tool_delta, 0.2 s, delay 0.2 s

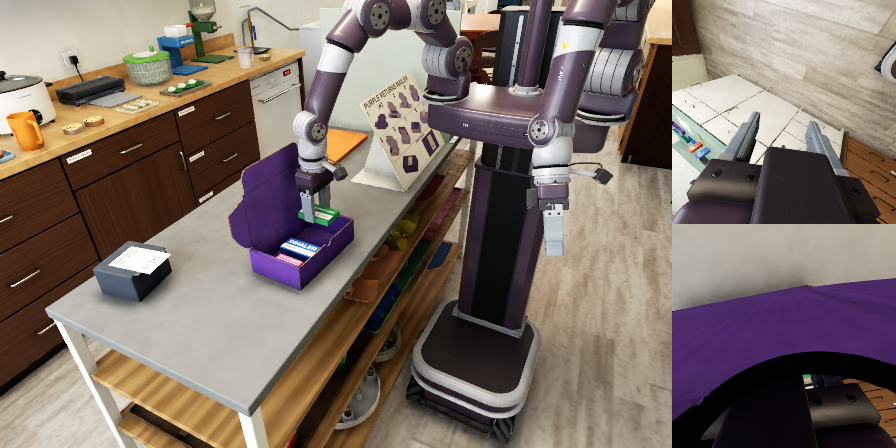R -73 579 980, 0 100 0, 53 0 85, 56. L 396 517 705, 1 87 -48, 37 45 81, 66. Base. Camera 673, -2 53 85, 100 5 0

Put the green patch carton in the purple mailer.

R502492561500500498494 L500500500 B500500500
